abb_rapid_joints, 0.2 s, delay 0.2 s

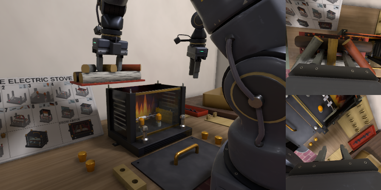R joints -28 18 -10 103 -28 62 -24, 447 -163 269, 16 -10 -98, 80 -57 19, 45. L joints -3 26 7 84 -28 64 18, 543 210 277, 20 0 -98, 0 -100 0, 59. Torso joints 489. Base. Camera -1 492 311, 77 -62 -18, -63 -78 -1
T_ROB_R: MoveAbsJ [-27.9,17.6,-10.0,102.8,-27.9,62.0,-24.2], vmax, fine, tool0;
T_ROB_R: g_MoveTo 45.4;
T_ROB_L: MoveAbsJ [-3.2,25.9,7.2,84.4,-27.6,63.5,18.2], vmax, fine, tool0;
T_ROB_L: g_MoveTo 59.4;
Set_torso [489.1];
Set_base [0.0,0.0,0.0];

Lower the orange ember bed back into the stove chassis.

T_ROB_R: MoveAbsJ [-21.8,8.2,-15.5,113.6,-26.3,59.9,-18.5], vmax, fine, tool0;
T_ROB_L: MoveAbsJ [-13.9,31.1,7.8,82.7,-29.7,64.8,30.5], vmax, fine, tool0;
T_ROB_L: g_MoveTo 49.4;
Set_base [0.0,0.1,0.0];
